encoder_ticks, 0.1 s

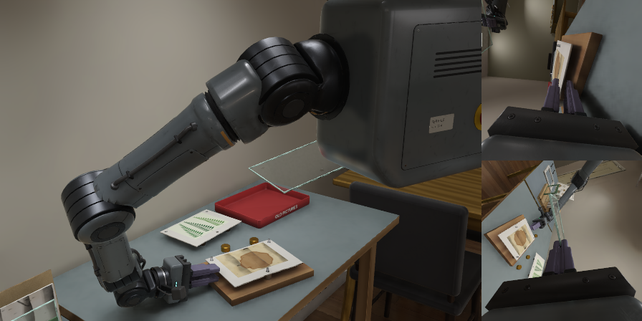R joints -12 56 2 131 -53 29 133, 319 -133 325, 5 98 -21, 1 21 98, 2. L joints 33 52 -84 71 -13 62 115, 383 206 42, 6 -99 -16, -1 16 -99, 14. Torso joints 642. Base. Camera -587 641 682, 84 -45 -32, -47 -88 -1
1909,2691,2065,3543,1445,2374,3558,2,2422,2644,1091,2854,1895,2749,3357,14,642,0,0,2048

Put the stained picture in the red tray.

1908,2689,2066,3542,1446,2377,3557,0,2416,2631,1100,2863,1895,2735,3361,14,642,0,0,2048
